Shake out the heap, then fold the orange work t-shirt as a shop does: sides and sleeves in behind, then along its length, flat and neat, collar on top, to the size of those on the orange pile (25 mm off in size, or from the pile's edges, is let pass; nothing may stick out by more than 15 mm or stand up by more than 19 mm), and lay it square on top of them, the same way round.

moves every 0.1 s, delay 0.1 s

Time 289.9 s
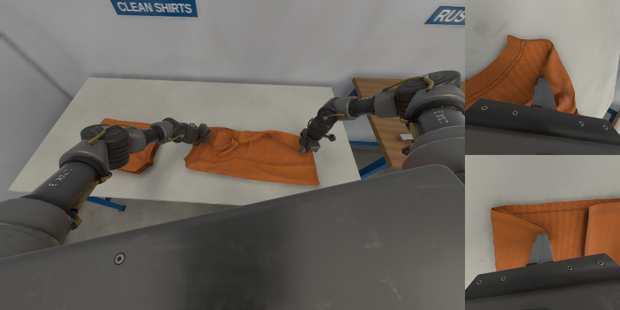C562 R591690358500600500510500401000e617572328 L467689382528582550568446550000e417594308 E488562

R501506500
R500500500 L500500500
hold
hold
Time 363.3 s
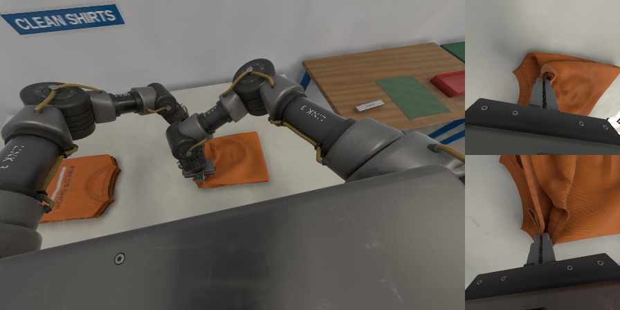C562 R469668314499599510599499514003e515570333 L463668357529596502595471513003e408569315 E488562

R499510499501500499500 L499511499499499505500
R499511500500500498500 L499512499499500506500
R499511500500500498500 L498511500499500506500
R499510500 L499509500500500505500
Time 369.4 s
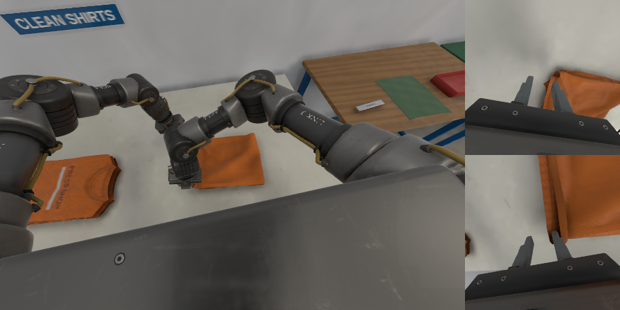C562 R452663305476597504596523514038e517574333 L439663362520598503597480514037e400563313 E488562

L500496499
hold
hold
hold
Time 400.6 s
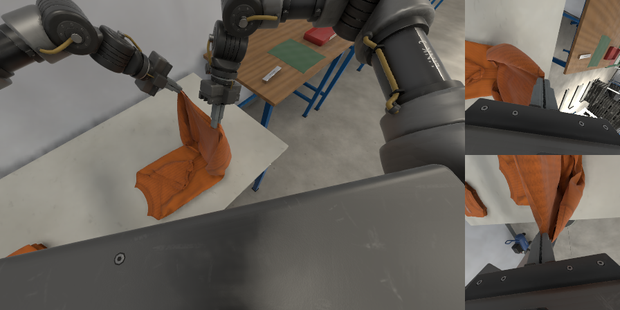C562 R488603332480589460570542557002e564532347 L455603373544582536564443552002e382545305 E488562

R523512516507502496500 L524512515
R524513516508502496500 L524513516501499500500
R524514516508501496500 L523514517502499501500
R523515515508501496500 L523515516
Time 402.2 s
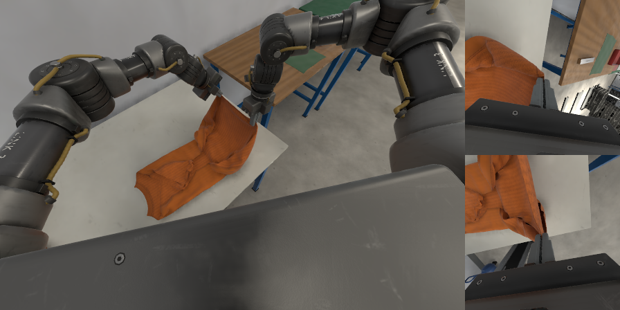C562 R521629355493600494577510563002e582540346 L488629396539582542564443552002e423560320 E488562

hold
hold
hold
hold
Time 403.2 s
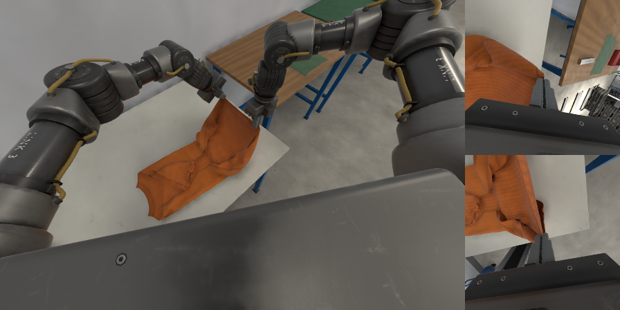C560 R527631354493600495580509559002e587540342 L496631397541582541566443549002e427562323 E490561

hold
hold
hold
hold
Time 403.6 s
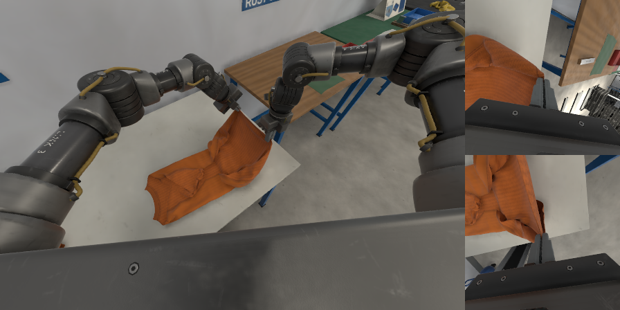C558 R536632351492600495585509553002e595541334 L508632396544582537569443544002e434562328 E495558

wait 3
R499500500 L499500500
R498500500500499499500 L498500500 B500500498
R498500500 L497500500 B500500495
R497499501 L496500500500499500500 B500500492
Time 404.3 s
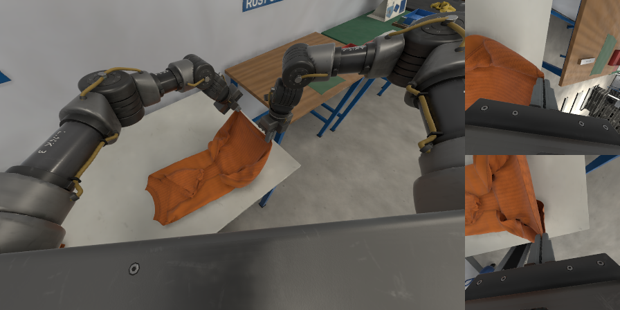C558 R536632351493600495584508553002e594541335 L508632396544582537569443544002e434562328 E495558

R497499501500499500500 L495500500 B500500490
R495500501 L493499500501498500500 B500500488
R492500501500498500500 L489499500501498500500 B500500486
R489500502500498500500 L486500500500498500500 B500500484
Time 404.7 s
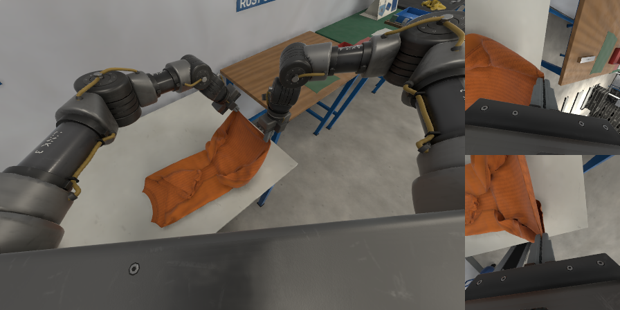C558 R534632351493600495583509555002e591541335 L504632396543582539569443545002e430563327 E495558

R488499503500497500500 L484500500500498500500 B500500482
R487500503500497500500 L482500500500497500500 B500500480
R485500503500497500500 L480500500500496500500 B500500479
R483500503501497500500 L478500499500496500500 B500500478
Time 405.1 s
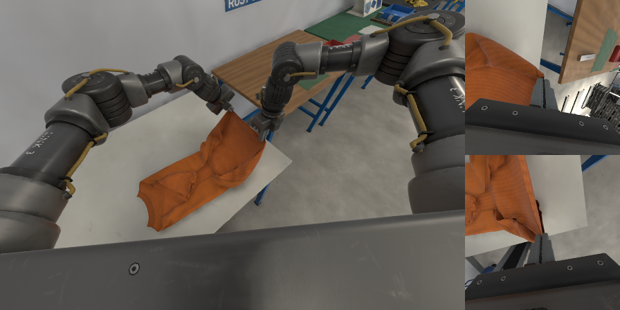C558 R528632353493600494581509558002e586541337 L497632396541582540567443548002e424563327 E495558

R481499503501496500500 L476500498500496500500 B500500477
R480499503500496500500 L474500498500496500500 B500500475
R480500503500496500500 L473500498500496500500e475497495 B500500475
R479500503500495500500 L472500498500496500500 B500500475
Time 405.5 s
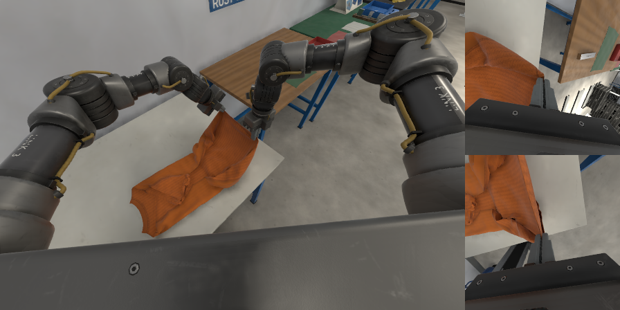C558 R520632354494600494578509562002e579541338 L487632395539582543564443552002e415563325 E495558

R478500503500495500500 L471499497500495500500 B500500475
R478499502500495500500 L471499496500495500500 B500500475
R478500501501495500500 L471500495500495500500 B500500476
R477500501501495500500 L471500495500496500500 B500500477
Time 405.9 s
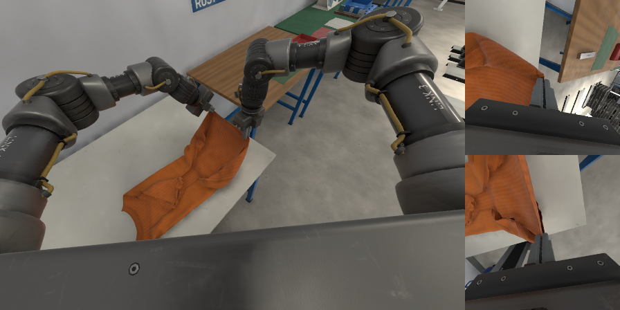C558 R511631355494600494573508568002e569541339 L475631394535582546560443556002e405562323 E495558

R478500501500495500500 L472500495500496499500 B500500478
R479500501500496500500 L473500495500495500500 B500500479
R480500501500496500500 L474500495500495500500 B500500480
R481499500500496500500 L476500494500496500500 B500500482
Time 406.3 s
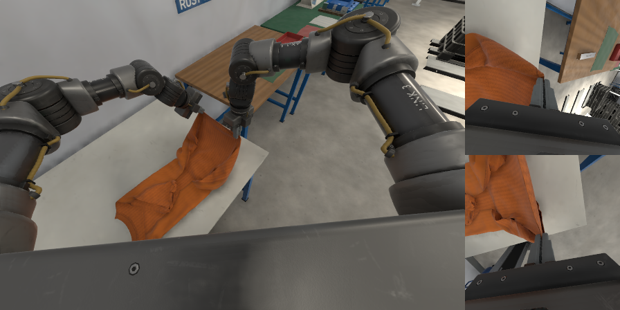C558 R502631355494600493568509573002e560541339 L464631392532582548556443560002e396562319 E495558

R482499499500496500500 L477500494500497500500 B500500484
R483499499501497500500 L479500494500497500500 B500500486
R485500499501497500500 L481500495500497500500 B500500489
R487500499500497500500 L484500496500497500500 B500500491
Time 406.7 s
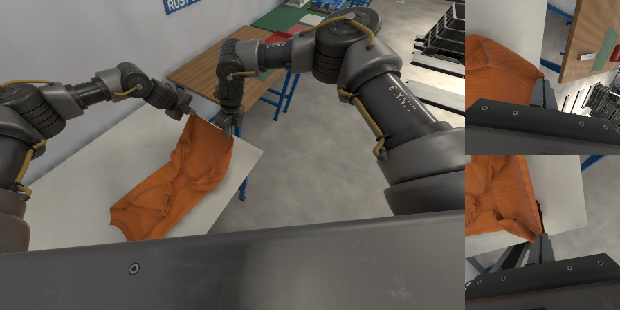C558 R495631355495600494565508576002e553541339 L455631390530582549553443562002e388562315 E495558

R489500500500497500500 L487499496500497500500 B500500493
R491500499 L489500496 B500500495
R493500499500499500500 L491500497500499500500e493498496
R494500498500499500500 L493500496500499500500e493497496 B501500500
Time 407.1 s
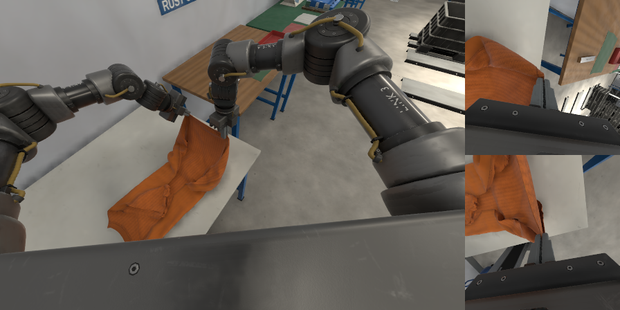C558 R491631355495600493562509578002e548541338 L450631388529582550551443564002e385562313 E495558

R496500497 L494499495e493497496 B503500501
R498500495500499500500 L496500494500499500500 B505500501
R500500493e502496500 L499500493 B507500500
R501500492 L501500492 B508500500
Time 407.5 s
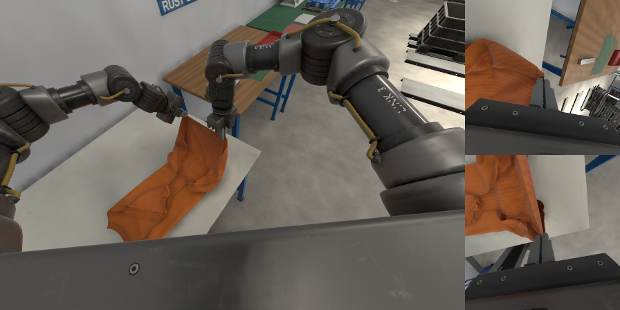C558 R490631353495600493561509579002e548541338 L448631386528582550551443565002e383561312 E495558

R502500490 L502500490 B510500500
R501500488 L502500488 B512500500
R501500486 L501500486 B514500500
R501500486 L501500486 B515500500
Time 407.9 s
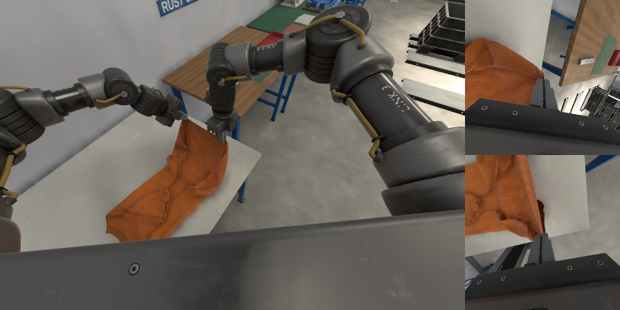C558 R491631348495600493561509579002e549540338 L449631381528582550551443565002e380562310 E495558

R501500485 L501501485 B515500500
R502500484 L502500484 B516500500
R502500483 L502500483 B517500500
R502499483 L502499483 B517500500
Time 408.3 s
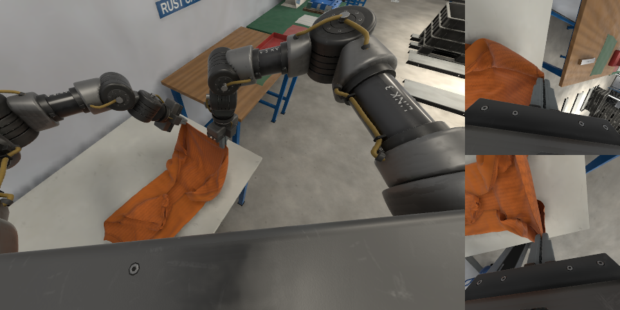C558 R491631342495600493561509579002e551541339 L449631374528582550551443565002e378562308 E495558

R502500483 L502500483 B517500500
R502500483 L502500483 B517500500
R501500483 L502500484 B517500500
R501500484 L501500485 B516500500
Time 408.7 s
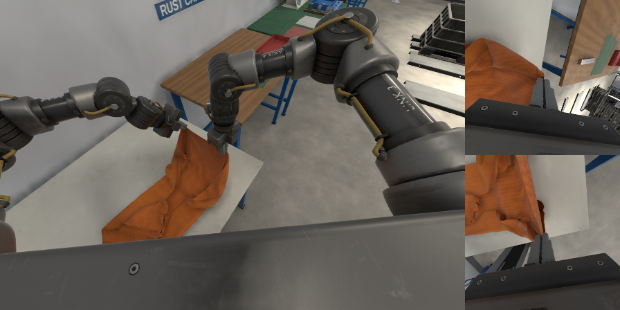C558 R492631335495600493561509579002e553541338 L450631367528582550551443565002e376563306 E495558

R501500485 L501500486 B514500500
R501499487 L501500487 B513500500
R501499488 L501499487 B512500500
R501500490 L501499489e497498498 B510500500
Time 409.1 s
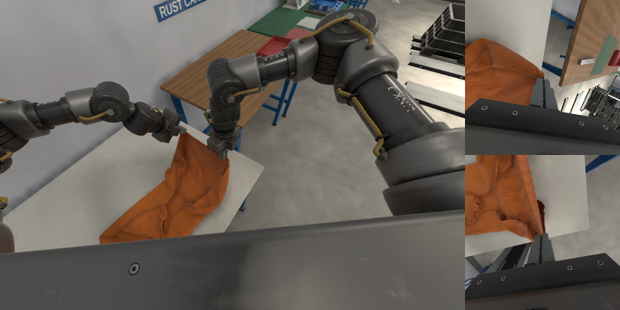C558 R492631329495600493561509579002e553541339 L450631362528582550551443565002e374563305 E495558

R501500491 L501500491e499497499 B508500500
R501500493 L501499494 B507500500
R501500495 L501500495 B505500500
R501500497
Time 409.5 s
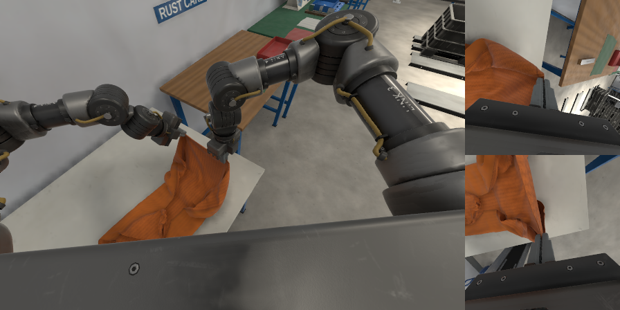C558 R493631326495600493561509579002e553542339 L451631359528582550551443565002e373562305 E495558

L500500498
hold
hold
hold
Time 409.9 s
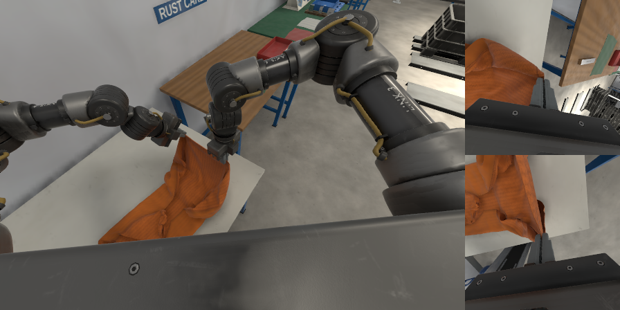C558 R493631326495600493561509579002e553542339 L451631359528582550551443565002e373562305 E495558

hold
hold
hold
R503501500 L503501501
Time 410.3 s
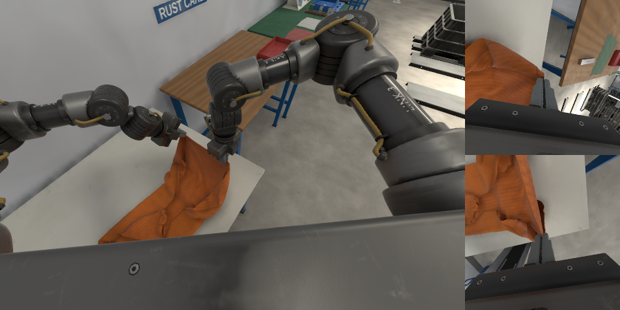C558 R493631326495600493561509579002e553542339 L451631359528582550551443565002e373562304 E495558

R507503502501500499500e503493500 L507502503499500501500
R512507504502500499500e505490500 L513504506498500502500
R515509506502500499500e506494500 L517504508497500502500
R518511507502500499500 L519506507497500502500
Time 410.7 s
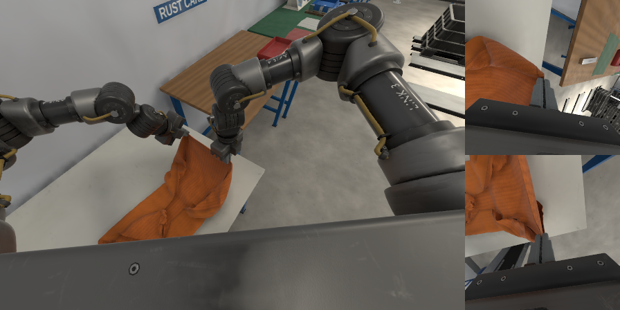C558 R497633328496600495561506579002e555539339 L455632361526584548552446566002e379562309 E495558

R519513507502500498500 L521507507497500502500
R519515505503500498500 L521508506497500503500
R518516505503500498500 L520509505497500503500
R518516504503500498500 L519509503497500503500
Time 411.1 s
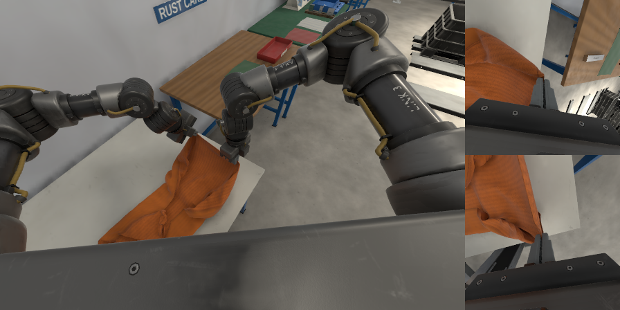C558 R504639330499600498561502579002e559543339 L463636364523587544554451569002e389563316 E495558

R517516502 L518509502496500503500
R516517501501500499500 L518509500496500503500
R516518501e514518502 L517508499496500503500
R514518500 L515508498496500504500
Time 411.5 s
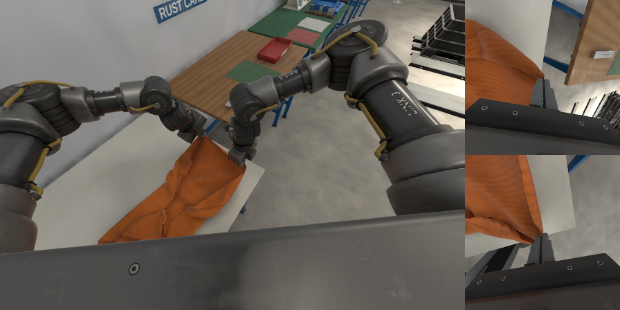C558 R511646331500600500561500579002e564548340 L471639364520590539556457571002e400563320 E495558

R512516500 L512507498496500503500
R508512499 L509506498497500502500
R505508500 L506504498498500502500
R502504499 L503502498
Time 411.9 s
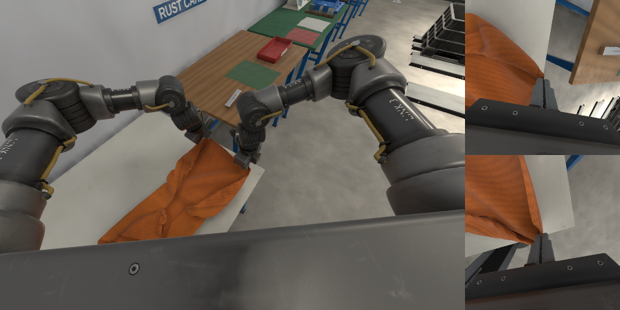C558 R515652331500600500562500579002e567553340 L475642363516592535557462573002e406564323 E495558

hold
hold
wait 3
R501504500 L500502500
R500508500 L500504500499500500500
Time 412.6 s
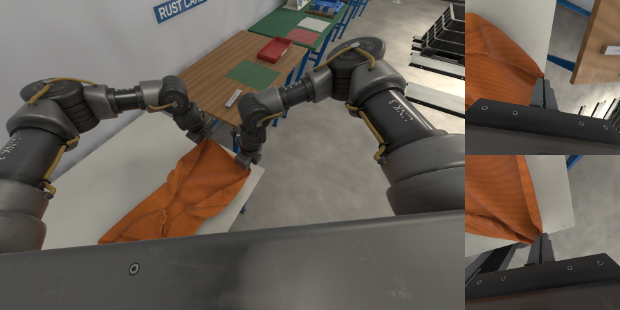C558 R515652331500600500561500579002e567553340 L475642363516592535557463573002e407564323 E495558

R500513500 L500507500
R499515501 L500508500499500501500
R500518500 L500509499498500501500
R499519500 L500508500498499501500
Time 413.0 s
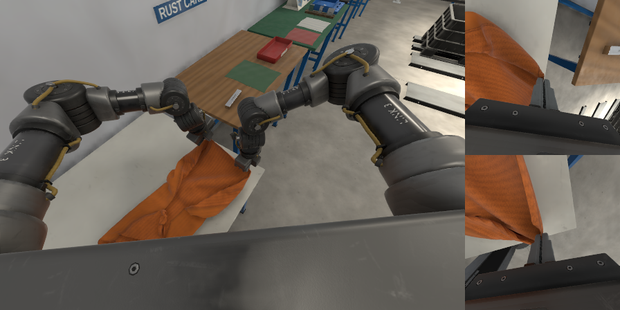C558 R515658331500600500561500579002e566558339 L475645363515593534557464573002e408566323 E495558

R497518503501500500500 L498506502
R493516506 L495505505500500501500
R488513509 L490503508
R483511511 L487502510
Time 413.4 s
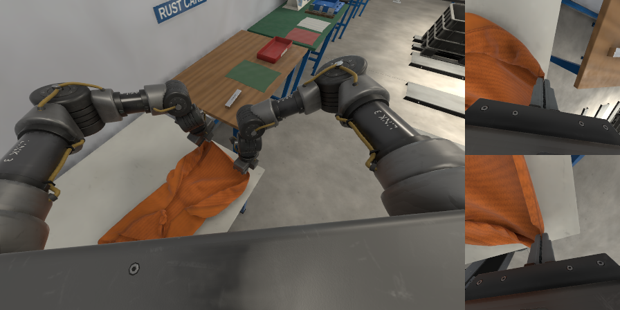C558 R513665333500600500561500579002e563563339 L474648364514594532558466574002e408567323 E495558

R482509513 L485501512
R482509514 L485501512
R483508514 L486501512e492496498
R484507513 L487500511501500499500e492495498
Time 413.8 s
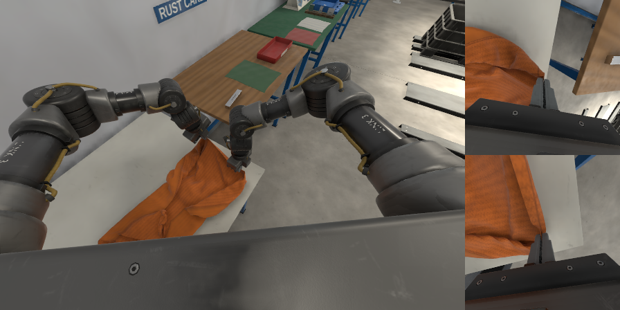C558 R506669338500600500561500579002e556566338 L468648369514594532558466574002e405566322 E495558

R484506513 L487499511e491497497
R484506514 L486499511
R484505514 L485500511501500499500
R485505514 L485500511
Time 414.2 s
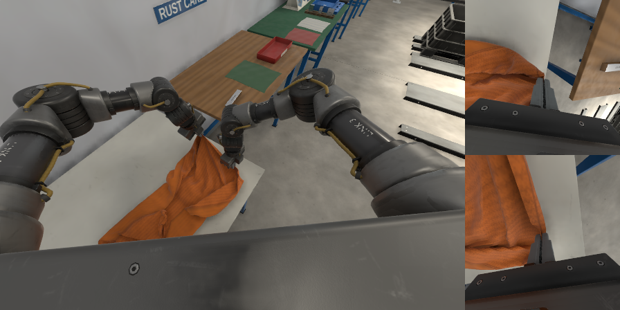C558 R499672344500600500561500579002e548569336 L462649374515593533557464574002e401566321 E495558

R486503513 L486499511
R487502512 L488499510501500500500
R490501509 L491499507
R493501506 L494500504
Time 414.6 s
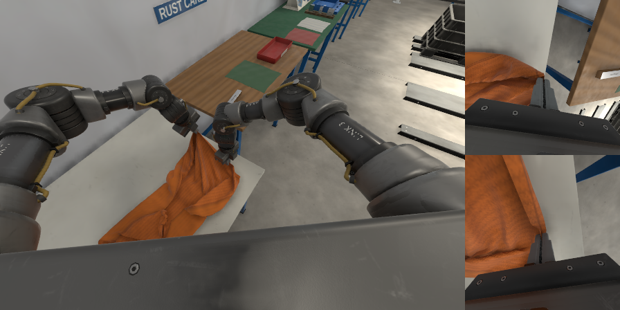C558 R493673349500600500561500579002e541570334 L457649378516593534557463573002e399566320 E495558

L497500502
R499500501
hold
hold
hold
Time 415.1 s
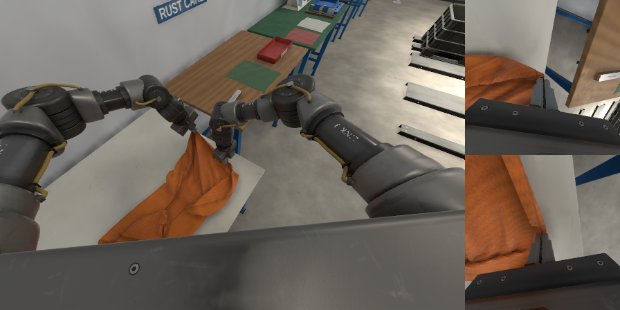C558 R492674350500600500561500579002e540570334 L456649379516592535557463573002e398566319 E495558

R500501501 L498502500
R499502502 L496505500
R498503502 L494509501
R497504502 L493511501499500500500
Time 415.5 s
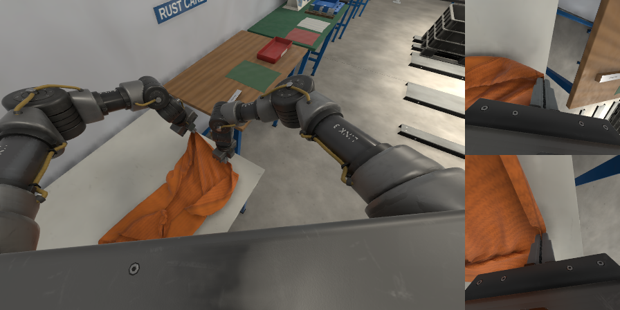C558 R492674351500600500561500579002e539571334 L454651379516592535557463573002e398567319 E495558

R497505504 L491514501499500501500
R497506504 L490515501499500501500
R497505504 L491515501499500501500
R497505504 L492513501
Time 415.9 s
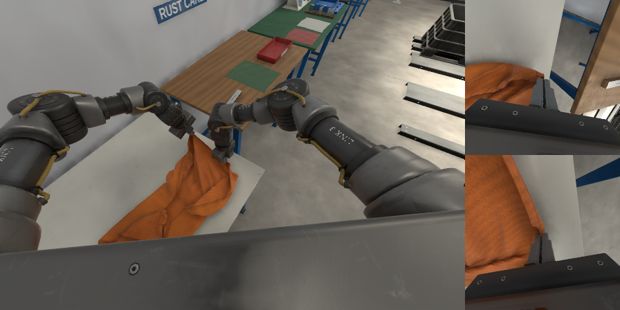C558 R490677352500600500561500579002e537572333 L451657380515593533557465574002e398570318 E495558

R498503503 L495510500
R499503502 L496507500
L498503501500500501500
hold
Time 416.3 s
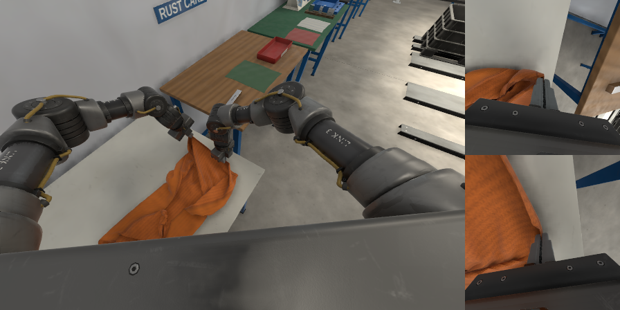C558 R490678353500600500561500579002e536573332 L449660380515593533557465574002e398572318 E495558

hold
hold
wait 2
R500500500499500500510 L500500499
L500501499
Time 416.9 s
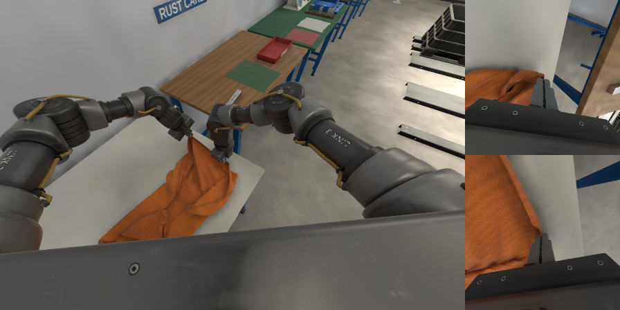C558 R490678353500600500561500579004e535573332 L449660380514593533558465574002e398572318 E495558

R500500499 L500503500499500500500
R500499499500500500512 L501504500
L501505499
R500499500500500501511 L501505499
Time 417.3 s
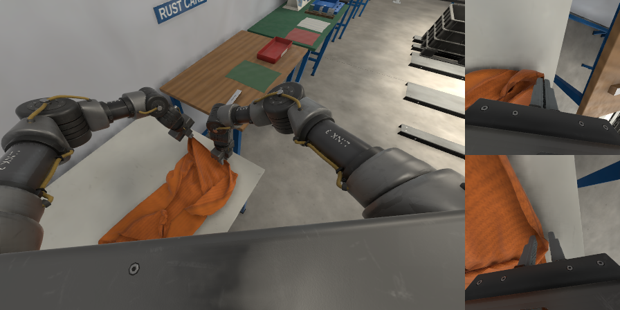C558 R490678353500600499561500579024e535573332 L449661380514594532558466574002e398572318 E495558

R500499500 L501505499
R500498500 L502505498
R500495500 L502506498499500500500
R501492500 L503505498499500501500
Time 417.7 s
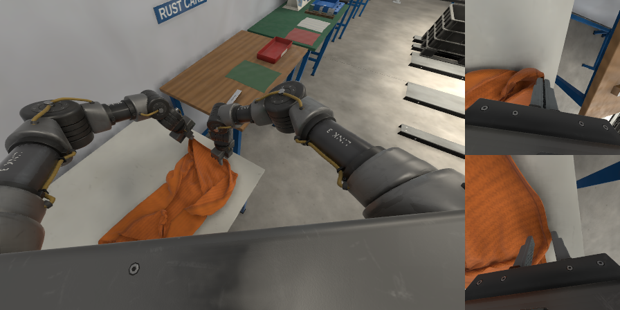C558 R490677353499600499561501579035e536573332 L450664379514594532558466574002e399574318 E495558

R502487500 L504505498498500501500
R503484500 L505505497
R503483500 L505505497499500501500
R503485498500501500500 L505504497499500502500
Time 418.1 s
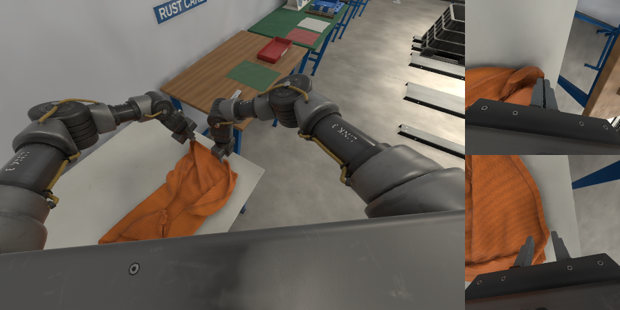C558 R490671353499600499561501579035e539568334 L451666378513594530558468575002e402575319 E495558

R503487498500506499500 L505504497
R504490497500511500503 L506504497499500501500
R504491496500514500500 L506504496
R506492495500514500500 L506503496499500501500
